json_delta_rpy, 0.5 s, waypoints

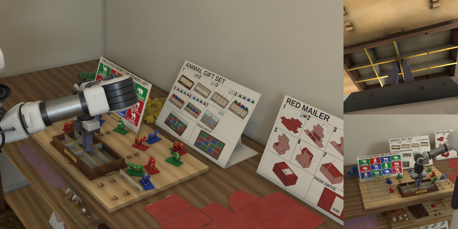R 617 154 54, 1 0 -100, 1 -100 0, 14. Base. Camera -77 -1132 913, 58 68 -44, 78 -62 5

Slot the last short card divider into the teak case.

{"arm": {"position": {"x": 4.7, "y": -34.2, "z": 38.6}, "rotation": {"roll": -0.3, "pitch": 0.3, "yaw": 12.8}}, "base": {"forward": 0.4, "left": 0.4, "turn_left": 0.0}}
